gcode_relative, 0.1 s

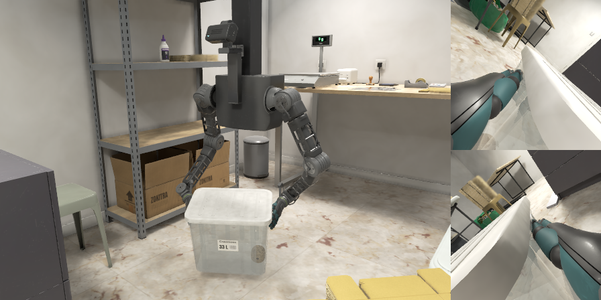R 198 -144 318, -21 92 -32, 98 19 -10, 25, tips 45 107 73, 27 144 95, 4 151 105, -18 145 98. L 52 119 320, 66 -68 -32, -69 -72 10, 27, tips 45 -107 74, 28 -144 95, 4 -153 101, -18 -145 98. Base. Camera 1520 1027 1101, -77 -59 -24, -61 79 -2

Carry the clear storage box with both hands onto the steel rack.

T1 G91 G1 X5.3 Y-8.8 Z13.7 A0.0 B0.0 C-1.1 S36.9
T1 M100 (thumb) 2.4 -1.1 -0.3
T1 M100 (index) 1.3 2.7 -3.7
T2 G91 G1 X10.1 Y-7.5 Z14.0 A0.0 B0.1 C-1.0 S37.0
T2 M100 (thumb) 1.4 1.2 -0.9
